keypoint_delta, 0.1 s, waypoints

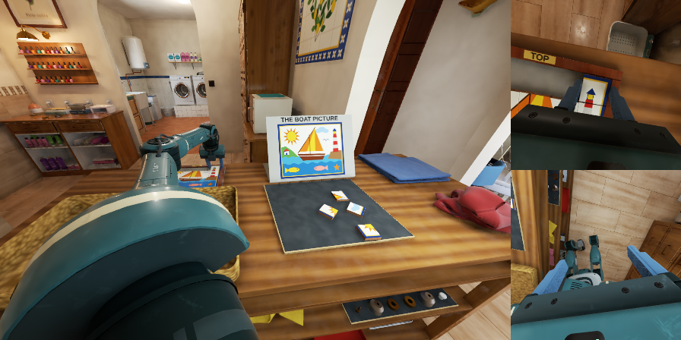R 392 44 -91, 0 100 0, 55 0 -84, 110. L -201 411 757, -2 95 32, 100 0 7, 51. Base. Head 57 30. Camera 443, 0 50 87, 100 0 0

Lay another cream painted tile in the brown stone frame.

R500500500 L500500499508500503492500501 B500500500 E499500
